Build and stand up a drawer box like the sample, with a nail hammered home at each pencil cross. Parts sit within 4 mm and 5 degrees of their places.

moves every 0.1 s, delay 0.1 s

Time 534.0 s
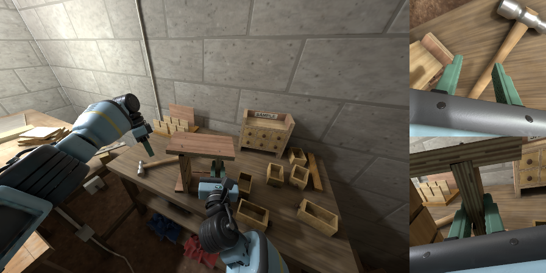C534 R508588342507499600600501493018e563626253 L436602366519597487454520587044e421553296 E496535

L491513511509508512500
L492515511508507510500
L494518509506506508500
L496521505503503505500
L499519502
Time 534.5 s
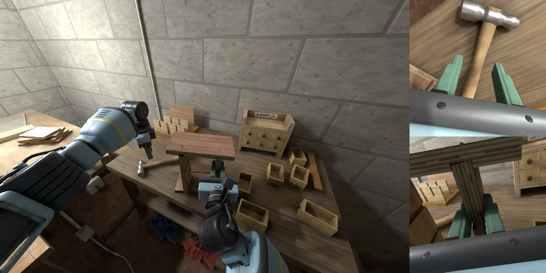C534 R508588342507499600600501493018e563626253 L432610371500600500465500594044e420558296 E496535

L500512500
L500504500
hold
hold
L500507500500501500496
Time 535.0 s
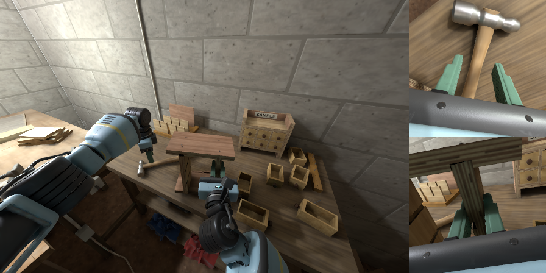C534 R508588342507499600600501493018e563626253 L431614372499600500465500594044e421560295 E496535

L499516501
L499521501
L499521501501500499500
L499518501
L498513501
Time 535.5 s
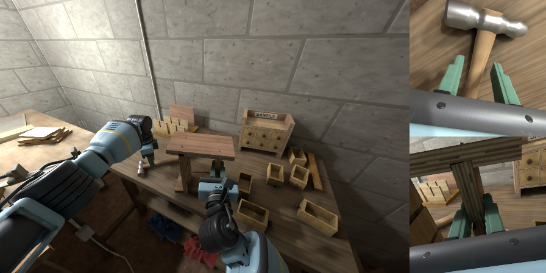C534 R508588342507499600600501493018e563626253 L431624372500600501466500594040e423563295 E496535

L500507500
hold
hold
hold
L500501500
L500502501
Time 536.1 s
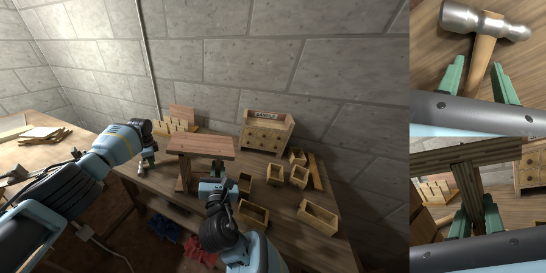C534 R508588342507499600600501493018e563626253 L431626372500600501466499594040e424564295 E496535

L500504501
L500504500
L500505500
L499505500
L500504500
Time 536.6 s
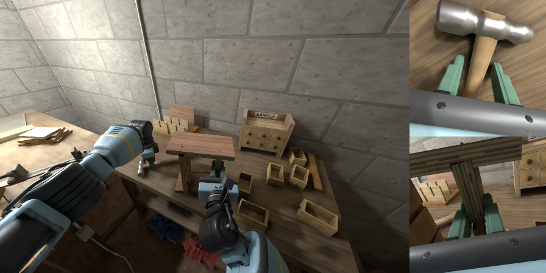C534 R508588342507499600600501493018e563626253 L431628372500600501466499594040e426564295 E496535

L500504500
L500500500
hold
hold
hold
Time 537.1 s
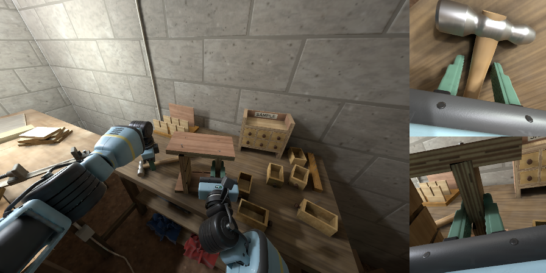C534 R508588342507499600600501493018e563626253 L431629372500600501466499594040e426564295 E496535

R500500500
hold
L500500500500500500460
hold
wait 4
L500489500
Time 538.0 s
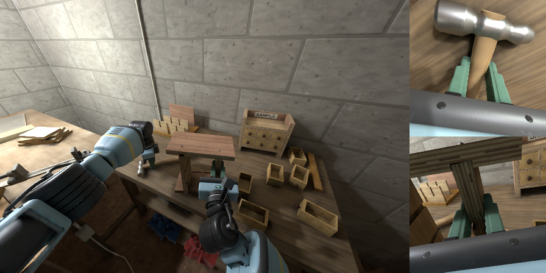C534 R509588342507499600600501493018e563626253 L431629372500600501466499594023e426564295 E496535

L500477500
L501466501500497497500
L504462500499492495500
L506469500499488492500
L507479500499486490500
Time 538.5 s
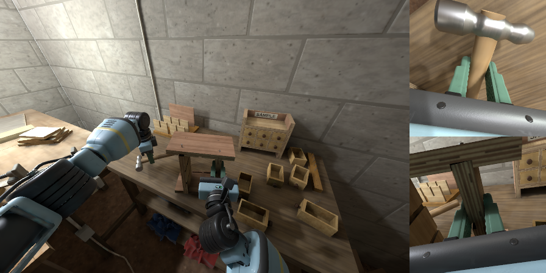C534 R509588342507499600600501493018e563626253 L432615372505600500458502591023e421560295 E496535

L507486500499485490500
L507486500499484490500
L507486500499484490500
L507486500499485490500
L507486501499485490500
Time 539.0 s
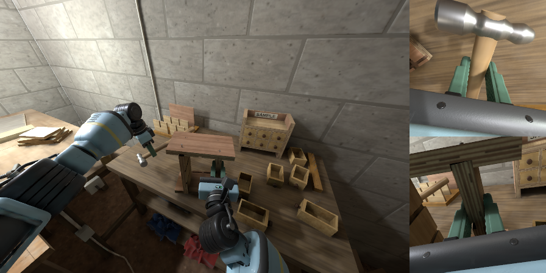C534 R509588342507499600600501493018e563626253 L436607372524597504435513575023e415561294 E496535

L507486501499485489500
L506485500498485489500
L506484500496485489500
L506483500495486489500
L506484500495486489500
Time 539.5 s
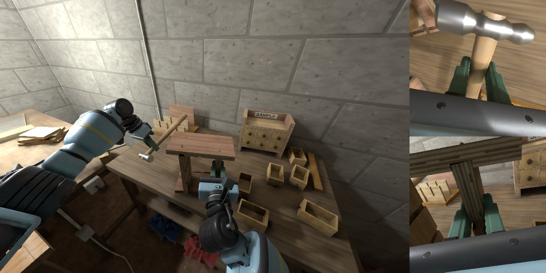C534 R509588342507499600600501493018e563626253 L440600373540591509420530552023e411563292 E496535

L506484499496486489500
L505484500496486489500e490503496
L505484500495487489500
L505483500495487488500
L506483500494487488500
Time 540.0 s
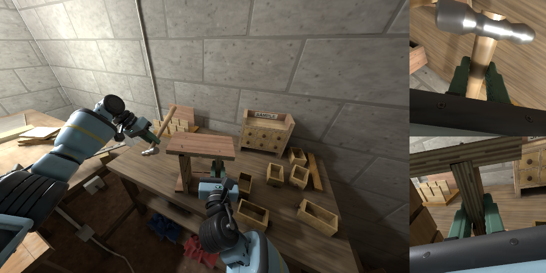C534 R509588342507499600600501493018e564626253 L443592373555582515418550527023e407566290 E496535

L505483500493487488500
L505482499492488488500
L504482498492488488500
L503481499492489488500
L503482499491489488500
